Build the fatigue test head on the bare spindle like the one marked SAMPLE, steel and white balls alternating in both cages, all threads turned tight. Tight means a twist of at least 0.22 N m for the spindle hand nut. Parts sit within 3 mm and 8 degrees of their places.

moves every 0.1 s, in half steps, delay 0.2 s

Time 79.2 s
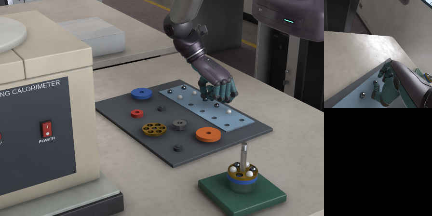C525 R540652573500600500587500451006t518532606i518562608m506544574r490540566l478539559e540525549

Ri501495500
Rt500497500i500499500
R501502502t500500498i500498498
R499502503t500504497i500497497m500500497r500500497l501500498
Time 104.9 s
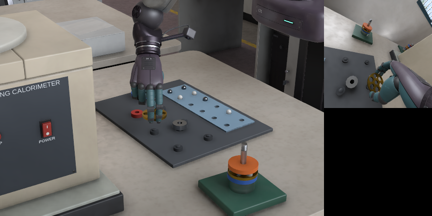C525 R499635536500600500502500400054t515512624i524580625m506581625r490542556l478541551e547514550

R568428410500494500500
R576448397500492500500e586460482
R579462391500492500500
R582474389500492500500
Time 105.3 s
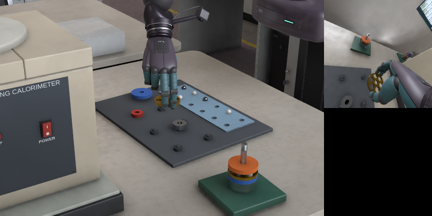C525 R510623522500600500505500400054t515512624i524580625m506581625r490542556l478541551e561504549

R583480386500494500500
R584486387500494500500
R584490387497494499500
R584490387497492499500
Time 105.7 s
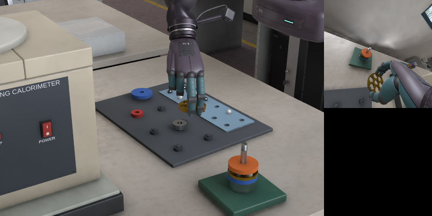C525 R523619503500600501509501400054t515512624i524580625m506581625r490542556l478541551e572501546

R582492389498492501500
R578496396500494500500
R568504410500494500500e542524470
R551514433
